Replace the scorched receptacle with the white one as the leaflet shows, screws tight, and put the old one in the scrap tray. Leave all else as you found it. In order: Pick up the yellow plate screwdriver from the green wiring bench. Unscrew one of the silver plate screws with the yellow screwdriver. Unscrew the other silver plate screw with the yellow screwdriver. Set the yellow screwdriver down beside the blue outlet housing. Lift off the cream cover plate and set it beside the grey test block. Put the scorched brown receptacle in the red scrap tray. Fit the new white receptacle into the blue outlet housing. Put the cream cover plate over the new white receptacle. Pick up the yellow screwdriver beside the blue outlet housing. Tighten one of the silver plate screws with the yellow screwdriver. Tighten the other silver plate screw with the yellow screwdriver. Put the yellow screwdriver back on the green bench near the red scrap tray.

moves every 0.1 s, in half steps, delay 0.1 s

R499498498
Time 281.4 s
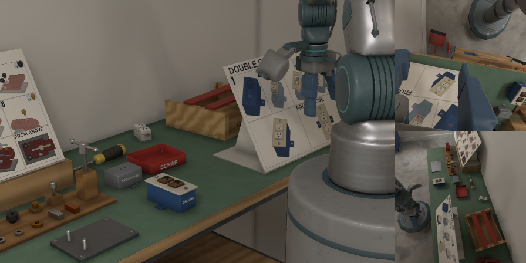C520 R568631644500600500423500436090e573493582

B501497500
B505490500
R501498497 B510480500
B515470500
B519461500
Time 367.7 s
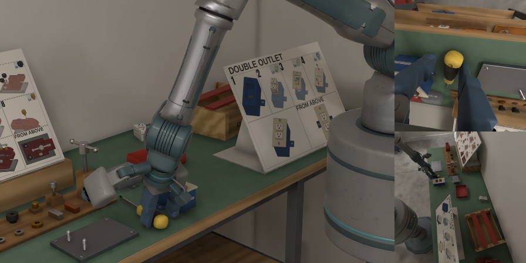C520 R469668577477591535417500445050e529527572

R545418535497484499500
R564430553496478495500
R574446558496474495500
R557478547496480495500
R532508531497490497500
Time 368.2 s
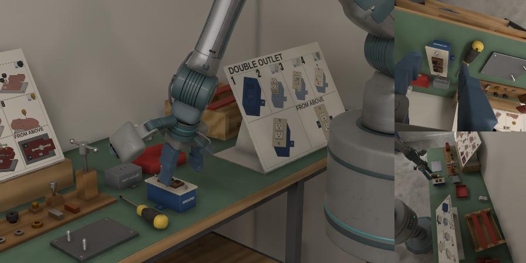C520 R481648587473592528427500431073e544505583

R511522517499496498500
R503516508
R503508501
hold
R503498501
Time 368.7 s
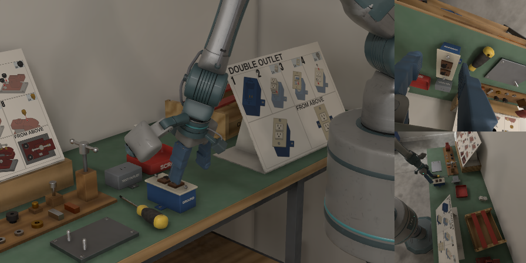C520 R485651591473593526431500428073e543505586

hold
hold
hold
R499520504
R496540508
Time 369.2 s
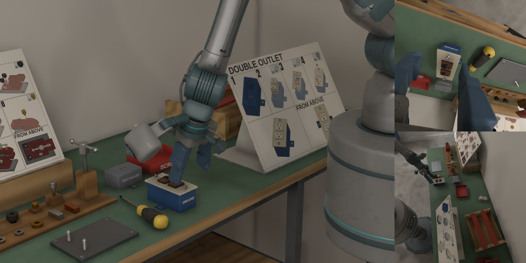C520 R484651591473593526431500428073e543505586

R493546511
R493540511
R498530511
R502520510
R504510505
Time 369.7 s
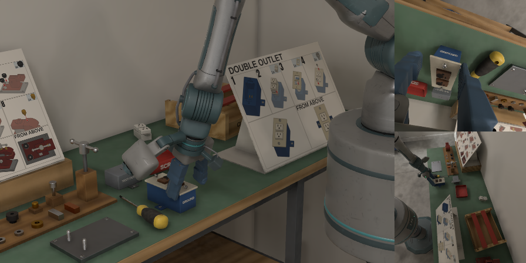C520 R483662594473593526431500428073e535514586

hold
hold
R502496499500500500474
hold
hold
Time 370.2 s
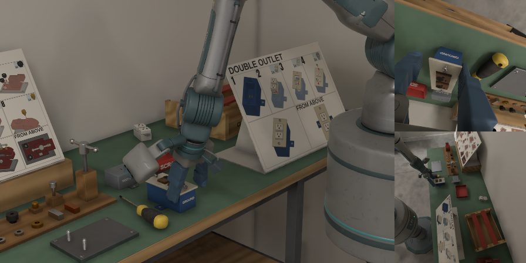C520 R483664595473593526431500428073e534515586

hold
hold
hold
R503486501
R503470501
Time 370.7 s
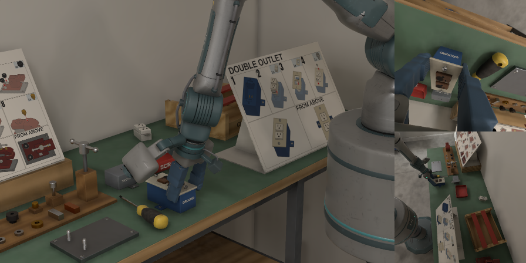C520 R483664595473593526431500428059e534515586

R498454505
R486446514
R466454529502500499500
R446468545
R432488554
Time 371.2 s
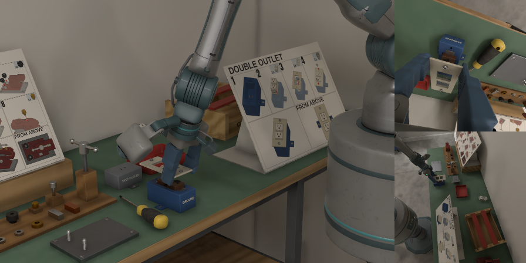C520 R478653598473593526431500428059e539508590

R428504560
R428516566
R433520569
R445526565501498502500
R459530551
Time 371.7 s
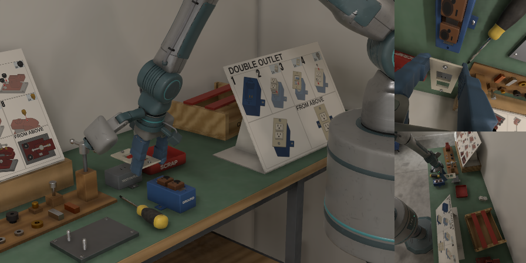C520 R459655615474593526431501428059e530517600

R480524528
R496514508
R502506499
R504502499
hold
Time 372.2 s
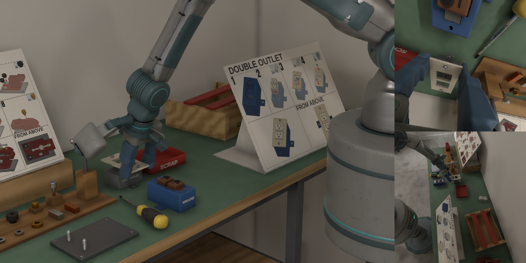C520 R453662622473593526431501427059e525523605

hold
hold
R502510499
R502520499
R504518501
